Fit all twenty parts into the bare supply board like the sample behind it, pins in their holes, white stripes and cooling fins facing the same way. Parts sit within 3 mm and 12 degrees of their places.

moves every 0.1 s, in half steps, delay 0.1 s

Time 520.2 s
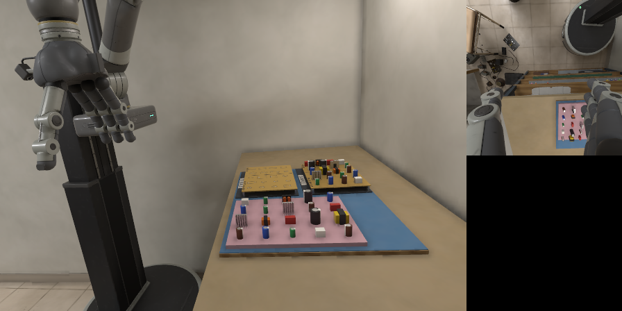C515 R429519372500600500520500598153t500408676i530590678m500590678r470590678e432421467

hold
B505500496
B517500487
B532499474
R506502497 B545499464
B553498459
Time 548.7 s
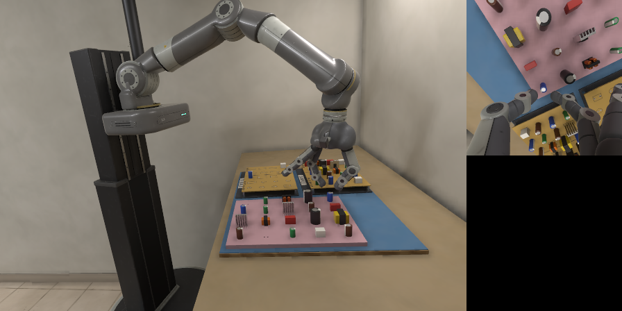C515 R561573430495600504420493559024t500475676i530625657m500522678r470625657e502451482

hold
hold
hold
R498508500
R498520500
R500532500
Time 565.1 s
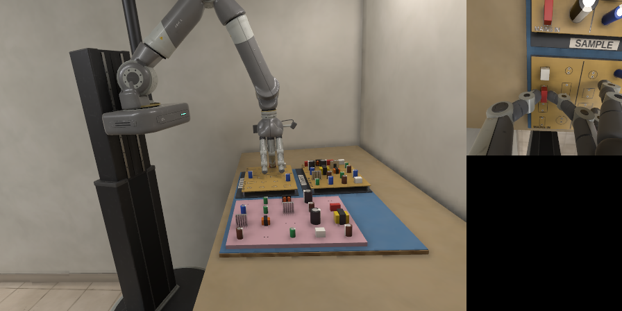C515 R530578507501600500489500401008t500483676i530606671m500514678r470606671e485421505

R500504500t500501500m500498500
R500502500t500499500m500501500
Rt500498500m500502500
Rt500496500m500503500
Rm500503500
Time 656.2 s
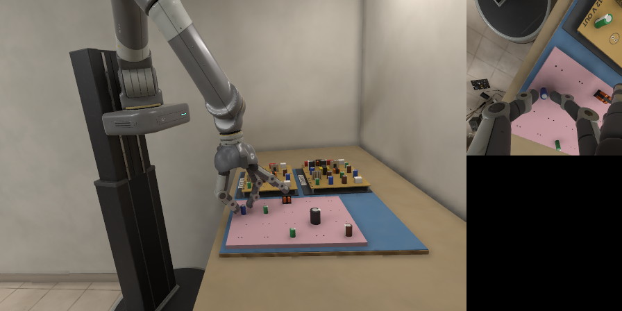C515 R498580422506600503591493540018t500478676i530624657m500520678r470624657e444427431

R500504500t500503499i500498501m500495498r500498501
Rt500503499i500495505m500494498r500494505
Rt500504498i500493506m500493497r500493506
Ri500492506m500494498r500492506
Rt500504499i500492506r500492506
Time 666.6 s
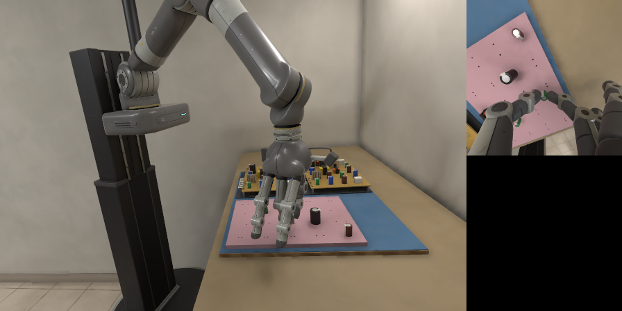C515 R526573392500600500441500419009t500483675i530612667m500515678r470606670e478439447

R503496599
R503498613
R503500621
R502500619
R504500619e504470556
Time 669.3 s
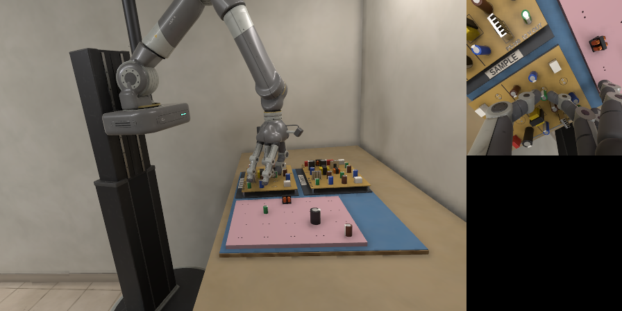C515 R528575470498600498433497426009t500483675i530606671m500515678r470606671e485421494

R500506500
R500504500
hold
hold
hold
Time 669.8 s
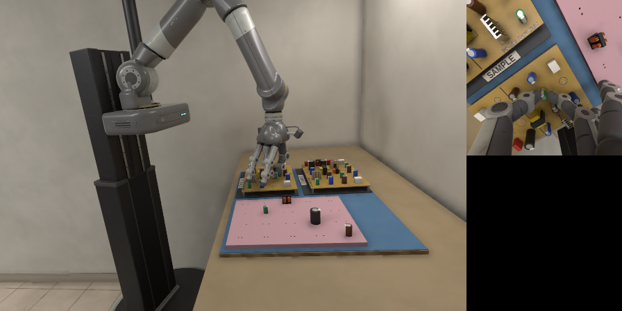C515 R528576470497600497431496428009t500483675i530606671m500515678r470606671e486422495

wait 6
R500504500
R500506500
R500508500
R500508500
hold
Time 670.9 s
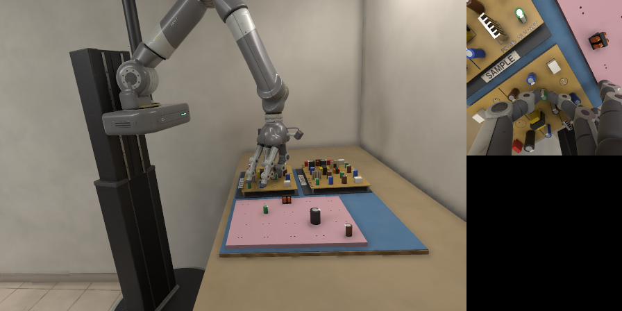C515 R528577470497600497431496428009t500483675i530606671m500515678r470606671e487423495

hold
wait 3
R500502500
R500504500m500496499
R500504500t500501500m500499500
Rt500499500m500501500
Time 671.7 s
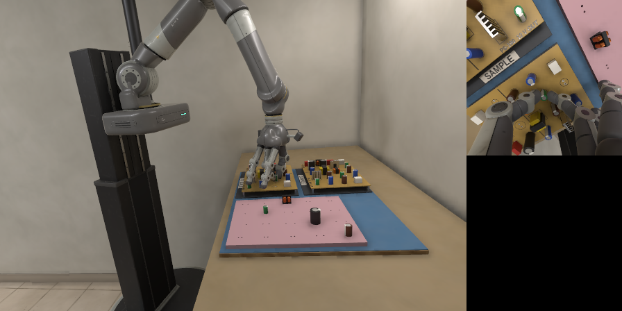C515 R528579470497600497431496428009t500483675i530606671m500515678r470606671e487423495

Rt500497500m500502500
Rt500496500m500503500
Rt500497500
Ri500507496m500502500r500507496
Ri500512491r500513491
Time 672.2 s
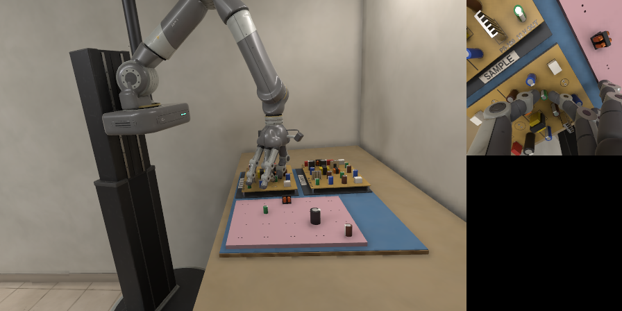C515 R528579470497600497431496428016t500479676i530606671m500518678r470606671e487424495

Ri500512491m500501500r500514490
Ri500505496r500511491
R500498500i500505496r500507494
R500488500i500505496
R498478498i500505496r500503498
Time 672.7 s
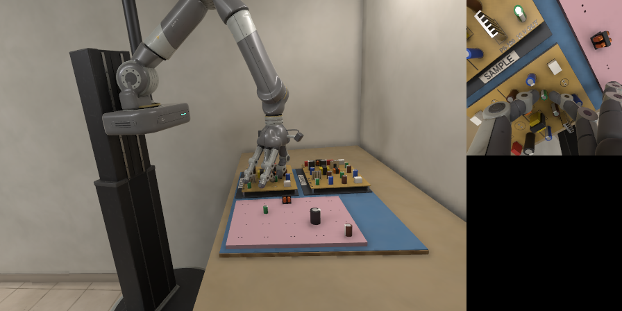C515 R528579470497600497431496428018t500479676i530617664m500519678r470622659e487423495

R497468492i500505496
R494468479500498500500t500498501i500505495m500501500
R486478452502496500500i500504496
R476494421502494500500t500499500i500504496
R470500398502492498500i500503497e482498420
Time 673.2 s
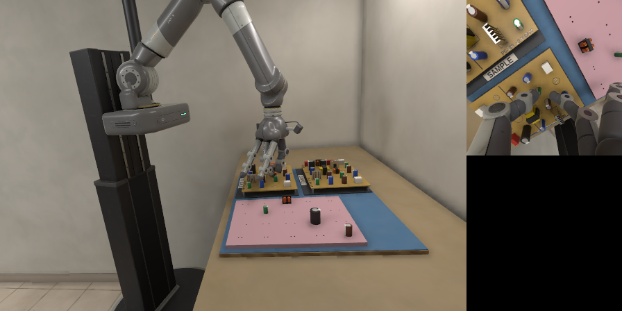C515 R527572465497600497432496427019t500478676i530620661m500520678r470625657e483419492

R466500386502492498500
R464498382504492497500
R464500384504492497500i500503497
R470500394502492498500i500503497
R475502411502494500500i500503497
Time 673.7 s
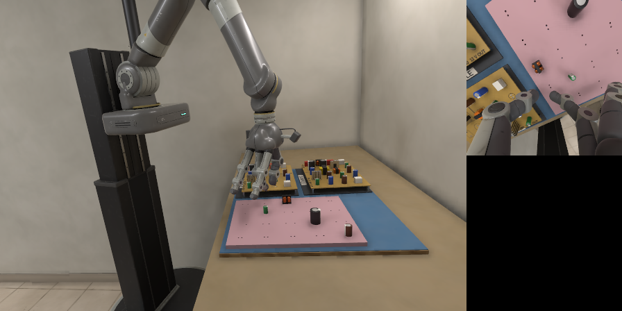C515 R518572434500600499438499421020t500477676i530619662m500520678r470625657e477420470

R482502442i500503497
R491504469i500503497
R496506490i500504496
R500506498
Ri500506495
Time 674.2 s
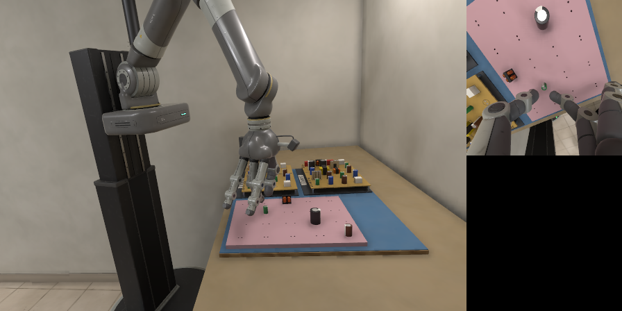C515 R513573420500600501441500420020t500477676i530615665m500520678r470625657e474422461

hold
R500498502500498500500
Ri500505496
R500500500i500505496
Ri500505496
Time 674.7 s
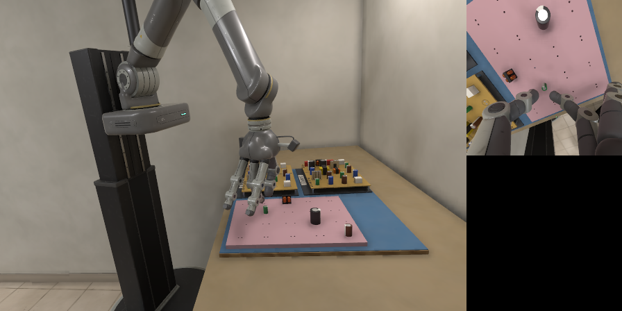C515 R513573420500600500441500419020t500477676i530618663m500520678r470625657e474422461

R500502500i500504496
R500510500i500503497
R500522500
R500532500
R500536500t500504500m500495500
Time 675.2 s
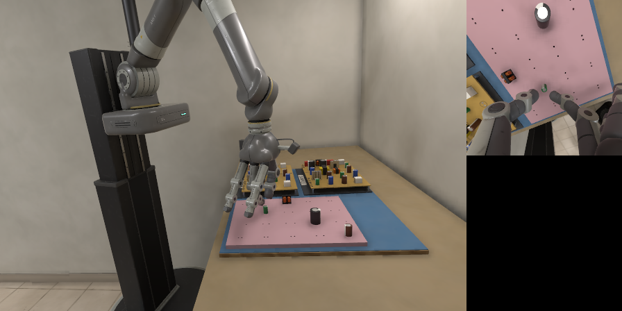C515 R513575420500600501441500419020t500477676i530624657m500520678r470625657e475424460

R500528500t500505500m500494500
R500518500m500494500
R500510500t500505500
Rt500502499i500499501m500495498r500499501
R500502500t500503499i500493506m500493497r500495504
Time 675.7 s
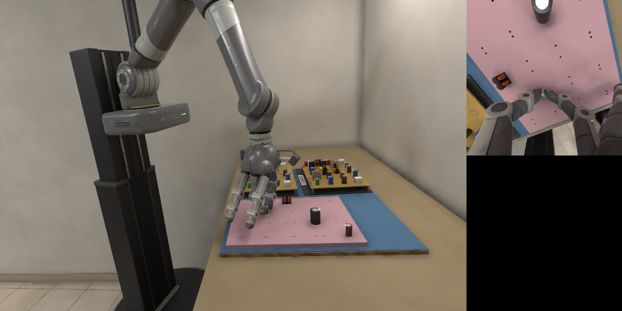C515 R513582420500600500441500419011t500482676i530625657m500516679r470625657e478429457

Rr500493506
Rt500504499i500492506m500493498r500493506
Ri500492506r500492506
R500498500i500492506
R500488500i500492505
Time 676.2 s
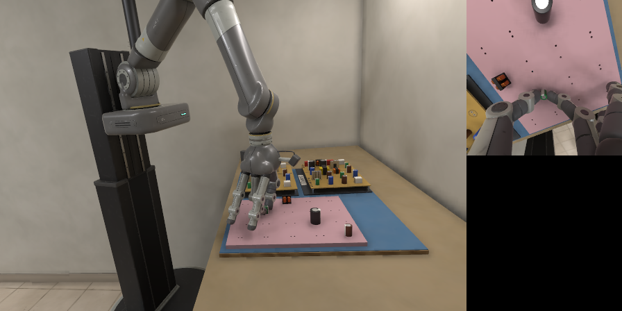C515 R513582420500600500441500419009t500482676i530615664m500514678r470617664e478429457

R500474502i500494504r500496503
R501452506500494500500i500496502r500495503
R504438511500484500500
R511448531500462500500
R519472552500438500500i500499501r500497501
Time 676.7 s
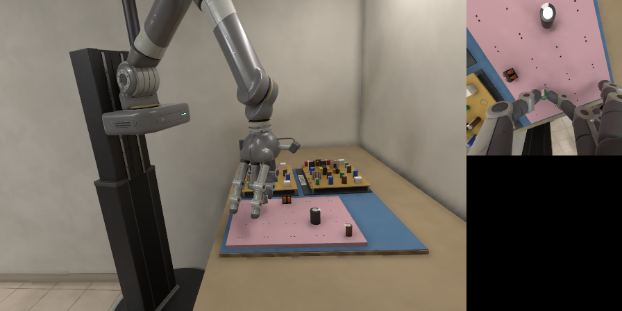C515 R514573421500600500446500416009t500482676i530606670m500514679r470608670e474422461

R526490569500418500500e490486510
R530498578500406500500e493492507
R530500580500402502500e500494510
R532500582500400502500
R532500582502402500500
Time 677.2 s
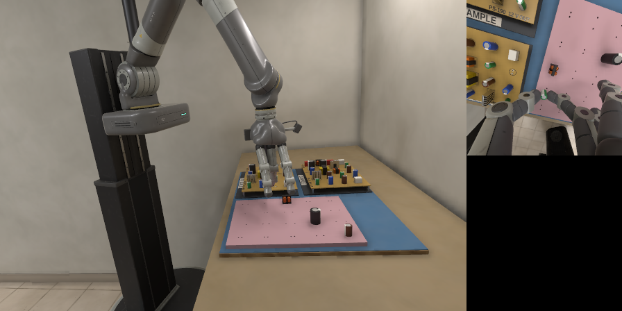C515 R521569440500600500521500402009t500482676i530606671m500514679r470605671e472418465

R530500582502402500500
R528500580502402500500
R530500582500402500500
R530500582500400500500
R530500582500400500500
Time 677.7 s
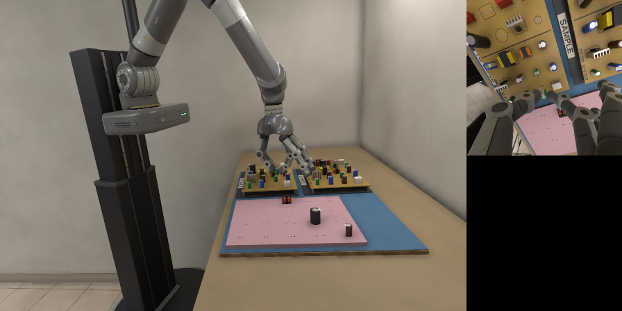C515 R529569462500600500592500460009t500482676i530605671m500514679r470605671e474418468

R530500580502402500500
R530500580502402500500
R527500576500404500500
R527500573500412500500
R522502557500432500500
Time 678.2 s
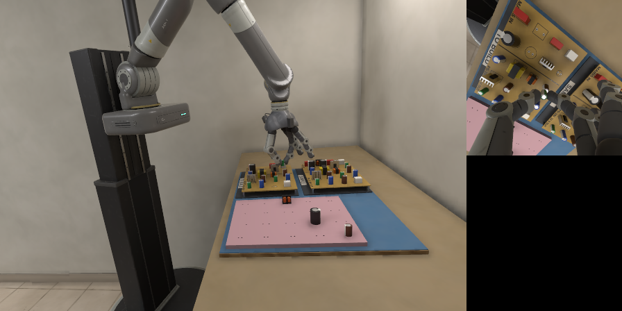C515 R538569487500600500581500559009t500482676i530605671m500514679r470605671e480422471

R515508538500454498500
R507522519502474498500e517522495
R501536508e519526493
R500532500e516522497
R500520500e510512500
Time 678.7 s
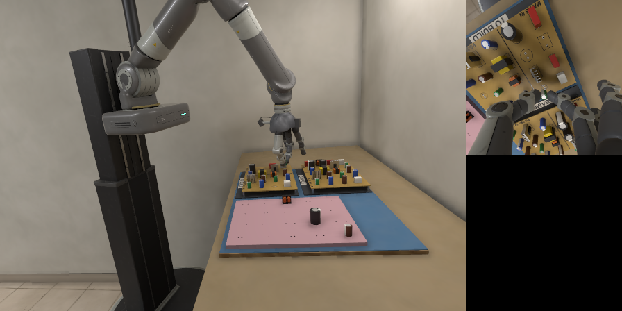C515 R541574494500600500559500581009t500482676i530605671m500514679r470605671e484427471

R500508500500500500500e506506499
hold
hold
hold
hold
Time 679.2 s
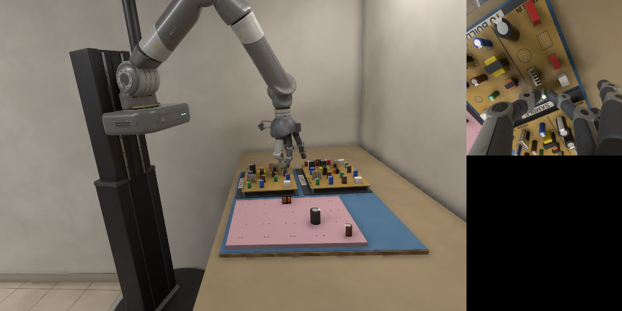C515 R541576494500600500559500581009t500482676i530605671m500514679r470605671e486429471

R500500498500492500500
R502502500500484500500
R500504500500488500500
R500504500
R500504500
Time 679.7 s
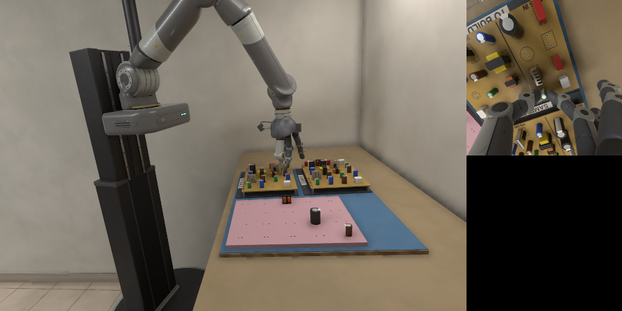C515 R541577494500600500553500585009t500482676i530605671m500514679r470605671e486429470

R500506500
hold
R500502500
hold
hold
hold
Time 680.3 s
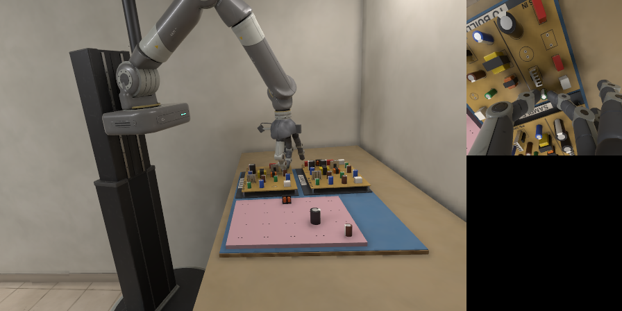C515 R541578494500600500553500585009t500482676i530605671m500514679r470605671e486430470

R500504500
R500506500t500503499m500495498
Rt500501500m500498500
R500502500t500499500m500501500
Rt500498500m500502500
Rt500496500m500503500
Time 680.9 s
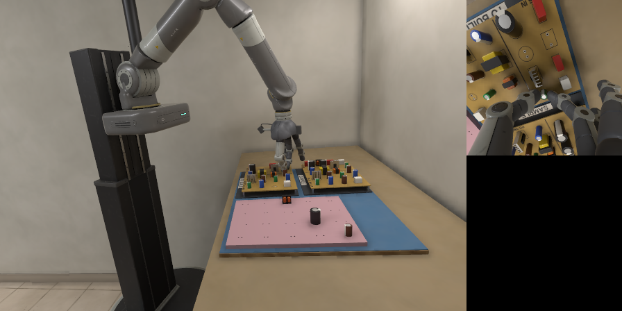C515 R541579494500600500553500585011t500482676i530605671m500515679r470605671e487431470

Rt500496500m500504500
Ri500503498m500504500r500504498
Rt500499500i500511493r500511493
Ri500515490r500513492
Ri500513490m500500499r500512491
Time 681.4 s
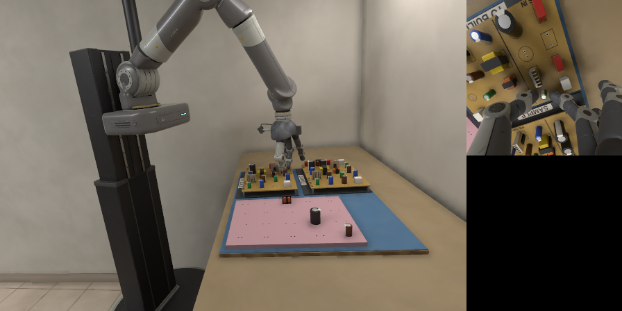C515 R541579494500600500553500585019t500477676i530609669m500520679r470609668e487431470

Ri500508493r500509493
Ri500505496r500506495
R500498500
R500488500i500505496r500502498
R500476498
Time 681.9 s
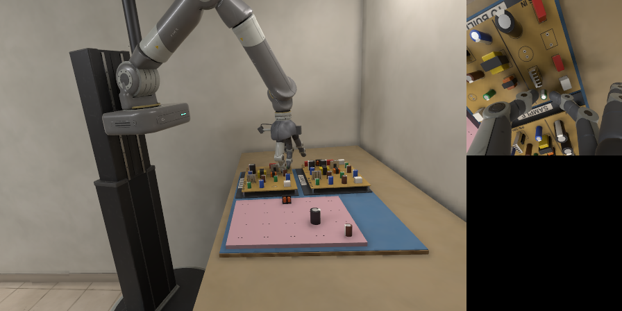C515 R541579494500600500553500585019t500477676i530622659m500520678r470623658e487431470

R501464492
R503458481t500498499i500501499m500503500
R506472454i500502498
R509490423502502500500t500498500m500502500
R513500398
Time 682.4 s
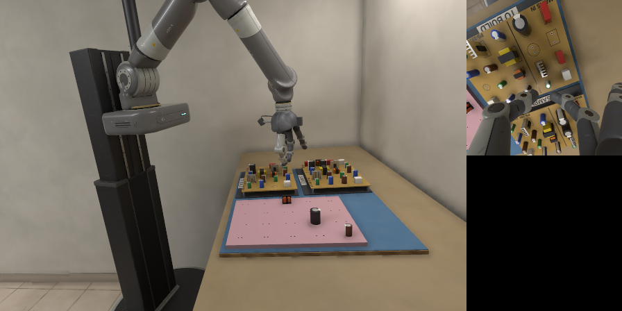C515 R542570489501600500553500585022t500476676i530623659m500522678r470624657e482426468

R517500385502502500500i500503497
R518500381502504498500
R516500382
R516500380502502498500
R516500380502502498500
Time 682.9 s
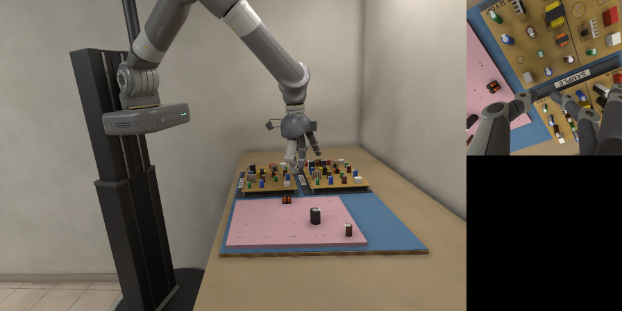C515 R546570458501600502555498584024t500475676i530623659m500522678r470624657e476431452

R516500380502504500500e480538445
R518500379e485544448
R518500379500502498500
R516500380500502498500
R516500382502504498500
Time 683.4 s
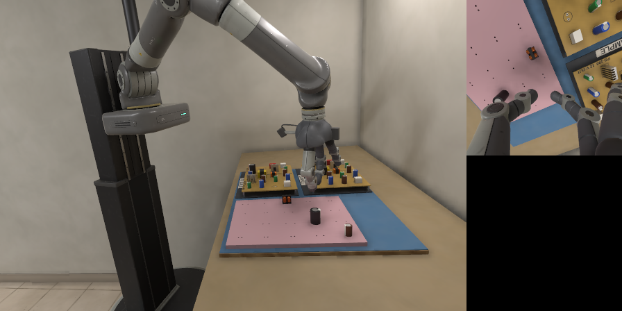C515 R551570425502600504556496582024t500475676i530623659m500522678r470624657e472442437

R516502380
R517502384500502498500
R514500392500502498500
R512498417500502498500
R509502444500502498500
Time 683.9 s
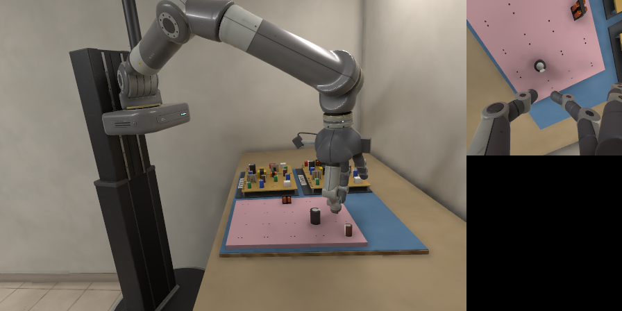C515 R555570393503600506558493581024t500475676i530622659m500522678r470624657e473459429

R505506471
R502510489
R502510498
R500510500
hold
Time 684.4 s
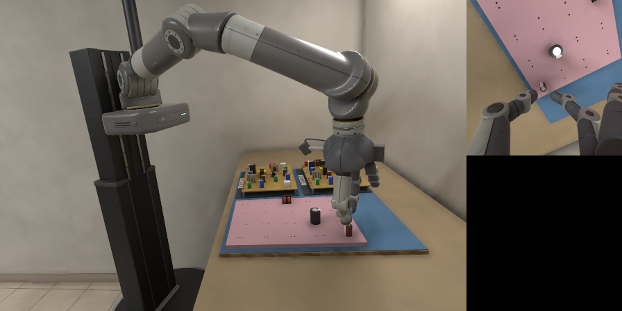C515 R556572385504600506559493581024t500475676i530622659m500522678r470624657e475466428

hold
hold
R500510502
R500522502
R500532500
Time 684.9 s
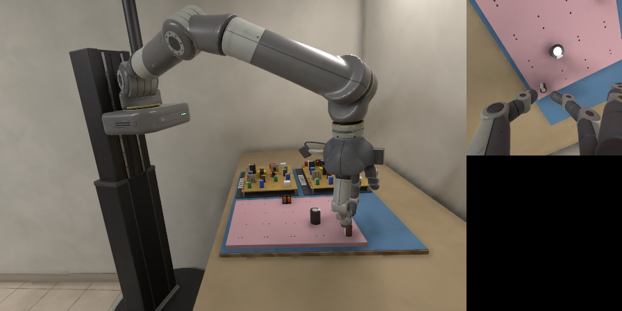C515 R556574385504600506559493581024t500475676i530622659m500522678r470624657e475467428

R500532500t500504500i500502498m500496500
R500526500t500505500m500495500
R500516500t500505500
R502508500t500505500m500495500
R500504500t500503499m500497499r500499501
